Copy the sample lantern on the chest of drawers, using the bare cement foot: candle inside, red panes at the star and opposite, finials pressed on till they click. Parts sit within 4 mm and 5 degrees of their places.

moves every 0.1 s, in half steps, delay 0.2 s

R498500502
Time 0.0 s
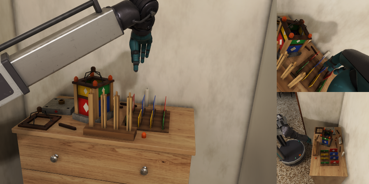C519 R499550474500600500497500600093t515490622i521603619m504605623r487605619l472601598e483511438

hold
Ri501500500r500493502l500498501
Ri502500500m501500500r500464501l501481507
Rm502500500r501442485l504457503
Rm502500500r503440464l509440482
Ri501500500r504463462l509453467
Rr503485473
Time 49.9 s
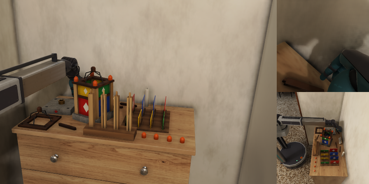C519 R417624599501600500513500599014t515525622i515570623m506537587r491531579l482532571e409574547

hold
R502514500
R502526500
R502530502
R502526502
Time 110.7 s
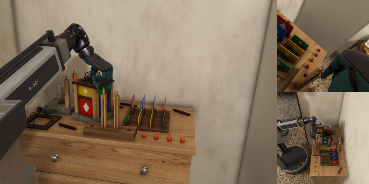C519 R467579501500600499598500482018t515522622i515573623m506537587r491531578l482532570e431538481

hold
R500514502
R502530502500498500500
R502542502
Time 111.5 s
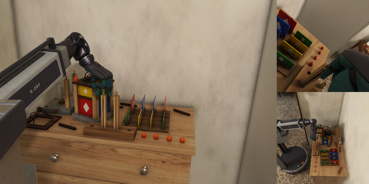C519 R467588502500600499598500482018t515522622i515573623m506537587r491531578l482532570e431545481

hold
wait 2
Rt500504500i501491499
Rt500505500i501490499
Rt500505500
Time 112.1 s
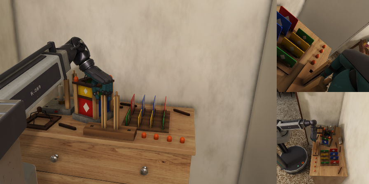C519 R467592502500600499598500482018t515522622i515573623m506537587r491531578l482532570e431548481

Rt500504500i500499500
Rt500504500
Rt500504500i499500500
Rt500505500i500499500
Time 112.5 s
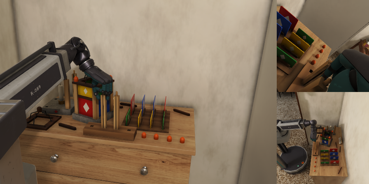C519 R467592502500600499598500482008t515527622i516564622m506537586r491531578l482532570e431548481

Rt500505500i500498500
Rt500505500i500498500
Rt500502499
Rt501507497i501493499m500499498r500499497l501500498
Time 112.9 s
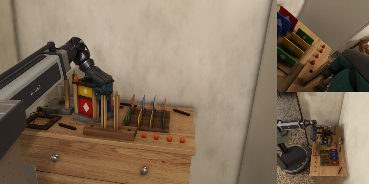C519 R467592502500600499598500482004t515532622i515565623m506537587r491531578l482532570e431548481

Rt501511495i502488497m500498496r500499496l502499496
Rt501512495i502488497m500498496r500499496
Rt501513496i502487497m500498496r500499496l502499496
Rm500498496r500499496l501499496
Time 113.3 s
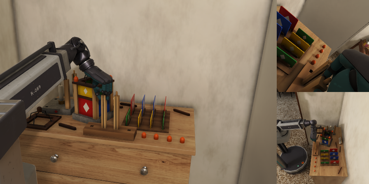C519 R467592502500600499598500482001t515533621i516563622m507535584r492531576l483532567e431548481

Rm500499496r500499496l501499496
Rm500499496r500499496l501499496
R500490502m500499496r500499496l501500497
R500474502m500499496r500499496l501500497
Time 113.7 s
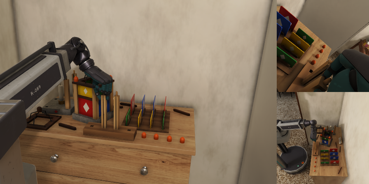C519 R467592502500600499598500482000t515533622i516563622m507533579r492529571l483530562e431548481

R498458502m500499496r500499496
R496446503500498500500m500499496r500500496l500501498
R483440507500490500500
R458438513500478500500t502513495m500500497r500500497l500501499
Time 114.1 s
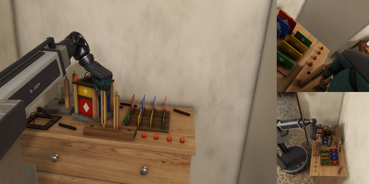C519 R467585502500600499598500483000t515533622i516563622m507532574r492528567l484530558e431544481

R436448517500470500500
R424466519498466502500m500501498r500500497
R423480522498464502500
R423490523500462502500
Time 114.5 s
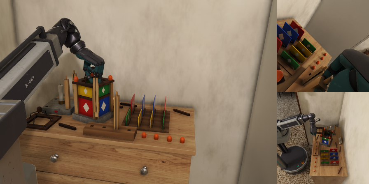C519 R457573504500600499600500499000t515533622i516563622m507532571r492528565l483531557e424534479

R423496523500462502500
R425498523500462502500
R428500527500462502500
R428500531502462502500
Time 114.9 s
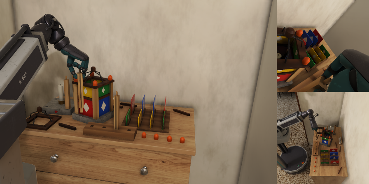C519 R440571508500600499596500526000t515533622i516563622m507533570r492528564l483531556e413532476

R431500536502462502500
R434500540500462502500
R436500543500462502500
R439500547500462502500
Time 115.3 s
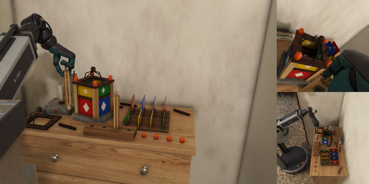C519 R425571515500600499585500552000t515533622i516563622m507533570r492528564l483531556e403532475

R444500550500462502500
R447500556500462502500
R447500560503462504500
R450498563503462504500
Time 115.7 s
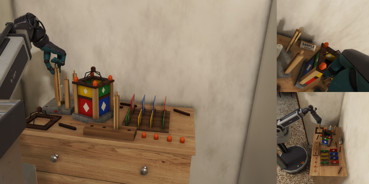C519 R412570524500600499568501573000t515533622i516563622m507533570r492528564l483531556e397531479

R453500567502462502500
R455502569502464502500
R455508569502464502500
R457514568502462502500
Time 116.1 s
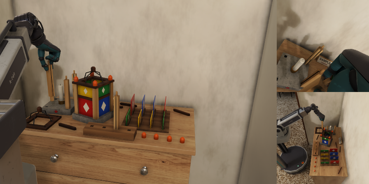C519 R401570537500600499545501589000t515533622i516563622m507533570r492528564l483531556e394530487

R459530566502464502500
R464550559500468502500
R473558543500476502500
R488552522
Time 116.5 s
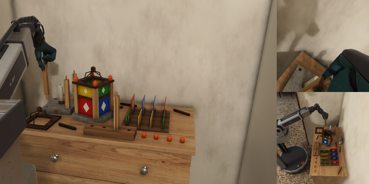C519 R392575551500600500520501598000t515533622i516563622m507533570r492528564l483531556e392532498

R499538508502496502500
hold
hold
R502500502
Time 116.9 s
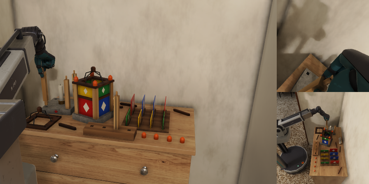C519 R389584555499600500512500599000t515533622i516563622m507533570r492528564l483531556e391540503

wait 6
R502500502500498500500
R502502502
R502506502
R502510502
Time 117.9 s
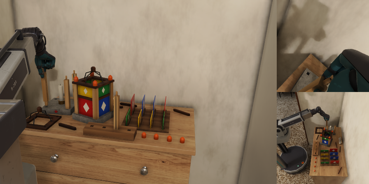C519 R389584555499600500511500599000t515533622i516563622m507533570r492528564l483531556e391541503

R502510502t503513496
R502510500
R502510500
R502512502
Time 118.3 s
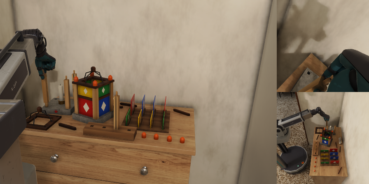C519 R389586555499600500511500599000t516533622i516563622m507533570r492528564l483531556e392543503

R502512502
R502512502500500502500
R502512502
R502512502
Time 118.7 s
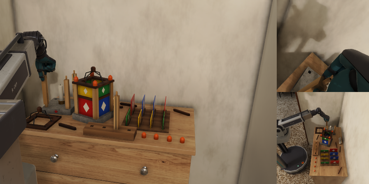C519 R389588555499600500511500599000t516533622i516563622m507533570r492528564l483531556e392544503

R500510502
R500510502
R500512502
R502510500
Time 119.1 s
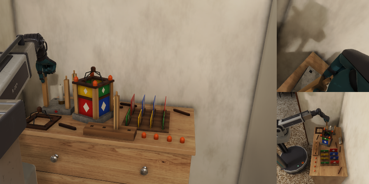C519 R389590555498600500511500599000t516533622i516563622m507533570r492528564l483531556e392546503

hold
hold
hold
R500502502t501507498i501494499r500500499
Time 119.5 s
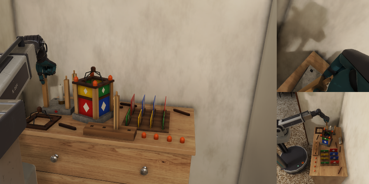C519 R389592555498600500511500599000t516533622i516563622m507533570r492528564l483531556e392548502

R500504502t501500500i499500500r500500499
R502504502t500499500i500501500r499500500
R502504502r499500500
Rt500499500i500501500r500500499
Ri500501500r501500500
Rt500495499i500505500m500500501l500500501
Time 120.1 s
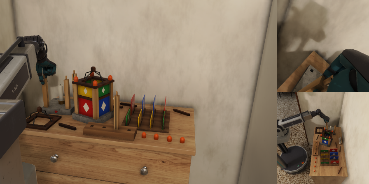C519 R389592555498600500511500599002t516532622i516565623m507533570r492528565l483531556e392548502

Rt499493500i499506501m500502505r499501505l500500502
Rm500501510r499501506l499500506
R502496502i499501500m500502512l499501510
R502482502t500497500i500502500r499502508l500501510
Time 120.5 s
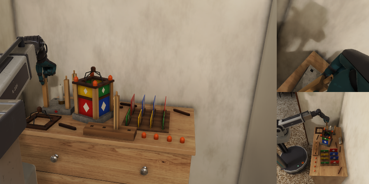C519 R389592555498600500511500599009t516528622i516569623m507533572r493529566l483531557e392548502

R500466502m500502504
R500456502m499501503r500501503l500500504
R502450502m499501503r500501502l500501502
R508446499498502500500l500501502
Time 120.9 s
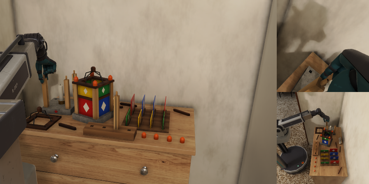C519 R389589555498600500511500599015t515523622i515572623m507535583r491531576l482532568e392545503

R515446493498506500500r500500501
R535456480500518500500m500500501
R555468468500528500500
R568478460498534500500
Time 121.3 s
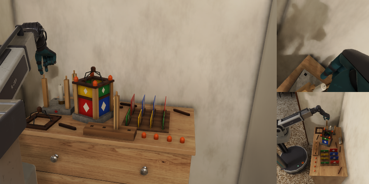C519 R391577554498600500513500599017t515523622i515573623m506536586r491532578l482532570e393536503

R572486459498536498500
R572490459498538498500
R572494459498538498500
R574498459498536498500
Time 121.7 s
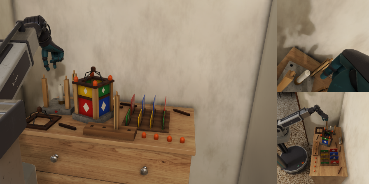C519 R403572546498600500535501594017t515523622i515573623m506536587r491531578l482532570e398531496

R574500457498536498500
R572500457498538498500
R572500459498538498500
R572500459500538498500
